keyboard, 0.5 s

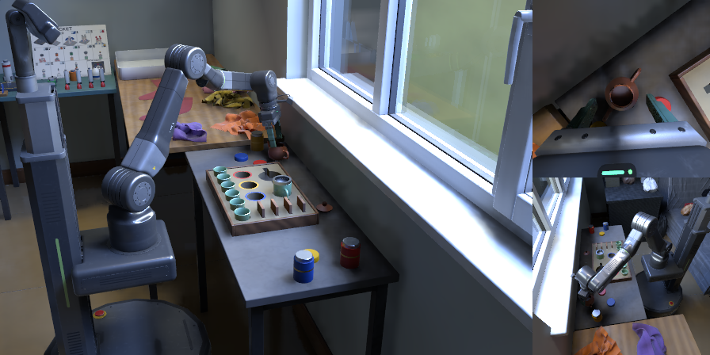R 37 769 2008, 19 98 -5, -25 0 -97, 89. Base. Camera 1584, 0 42 91, 100 0 0

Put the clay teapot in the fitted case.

> d5 f29 s2 x28
